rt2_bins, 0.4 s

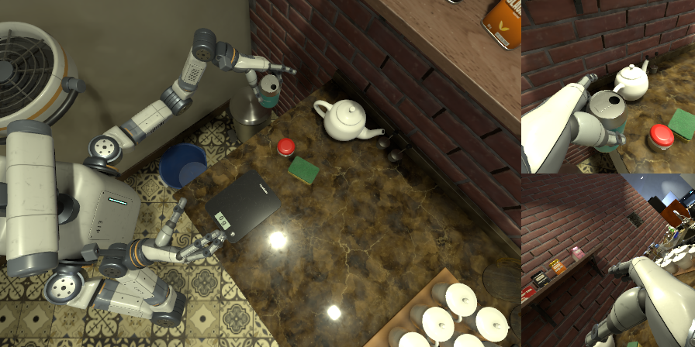R 410 14 1141, 53 85 8, 80 -52 30, 96, tips 15 -12 123, 21 106 124, 4 106 125, -13 107 122, -28 104 102. L 511 422 997, 37 -37 -85, -82 -57 -11, 82, tips 20 -21 128, 27 -143 97, 1 -94 128, -17 -87 125, -29 -104 102. Camera 551 -19 1697, -4 25 -97, 99 12 -1

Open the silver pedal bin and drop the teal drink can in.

0 128 128 128 128 128 128 0 128 128 128 128 128 128 128 128 128 128 128 128 128 128 128 91 163 73 148 138 143 77 128 128 128 128 128 128 128 128 128 128 128 128 128 128 128
